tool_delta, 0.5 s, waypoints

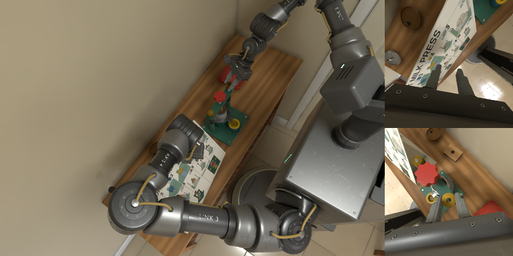R 65 902 616, -45 87 -22, -44 0 90, 29. L -104 861 263, 0 100 0, 99 0 -13, 35. Base. Camera 1993, -10 91 41, 99 11 0

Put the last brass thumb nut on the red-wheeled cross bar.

R495500509500500500494 L500500500500500500500 B500500500
